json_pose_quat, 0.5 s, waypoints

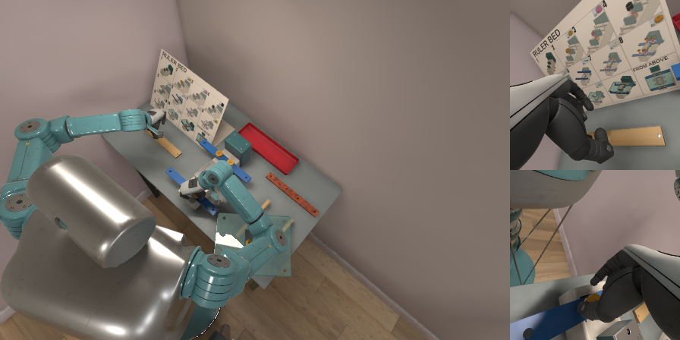R 331 -35 100, 1 0 -100, -28 96 0, 19, tips 15 22 124, 15 70 125, 6 43 74. L 541 185 151, 0 0 -100, -99 -11 0, 21, tips 17 -22 106, 17 -72 107, 6 -43 74. Base. Camera 19 -303 1120, 44 7 -90, 30 -95 7
{"right": {"position": [0.331, -0.035, 0.100], "rotation": [0.004, -0.141, 0.990, 0.001], "gripper": 0.019, "thumb": [0.015, 0.022, 0.124], "index": [0.015, 0.070, 0.125], "middle": [0.006, 0.043, 0.074]}, "left": {"position": [0.541, 0.185, 0.151], "rotation": [0.001, 0.746, -0.666, 0.001], "gripper": 0.021, "thumb": [0.017, -0.022, 0.106], "index": [0.017, -0.072, 0.107], "middle": [0.006, -0.043, 0.074]}, "base": [0.000, 0.000, 0.000]}

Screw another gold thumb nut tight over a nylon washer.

{"right": {"position": [0.333, -0.043, 0.100], "rotation": [0.003, -0.139, 0.990, 0.000], "thumb": [0.015, 0.024, 0.124], "index": [0.015, 0.069, 0.125]}, "left": {"position": [0.541, 0.184, 0.150], "index": [0.016, -0.073, 0.107], "middle": [0.006, -0.043, 0.073]}}
